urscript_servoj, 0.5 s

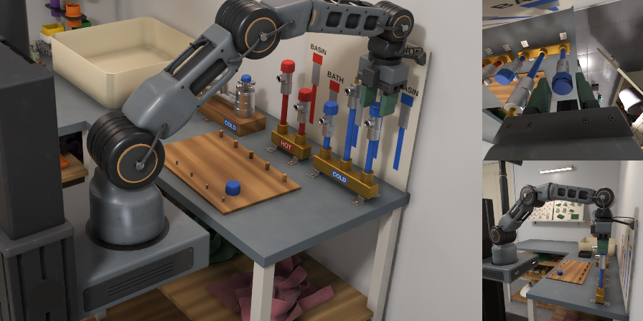R joints 9 44 57 1 79 -9, 635 -85 997, 1 1 -100, 1 -100 -1, 44. Torso joints 451. Base. Camera -546 -1057 1667, 56 67 -48, 79 -62 5
servoj([0.1496, 0.7679, 0.9988, 0.0104, 1.3707, -0.1573])
rq_move(136)
set_torso([0.451])
set_base([0.000, 0.000, 0.0000])

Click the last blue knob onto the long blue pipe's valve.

servoj([0.1553, 0.6732, 1.0838, 0.0105, 1.3807, -0.1718])
set_base([0.000, 0.000, 0.0004])
